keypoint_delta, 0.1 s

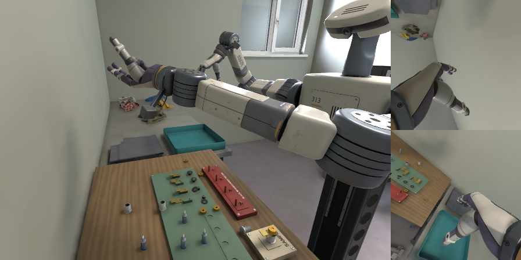R 64 125 972, 0 100 0, -94 0 -34, 96, tips 15 -12 123, 21 106 124, 4 106 125, -13 107 122, -28 104 102. L -206 2 541, -74 -66 12, 37 -55 -75, 96, tips 15 12 123, 24 -105 124, 6 -106 125, -10 -40 66, -21 -39 60. Base. Camera 457, 0 35 94, 100 0 0

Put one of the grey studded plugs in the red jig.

R500500501 L493501508476564414465530429t500500500i500500500r500500501l500500500 B500500500
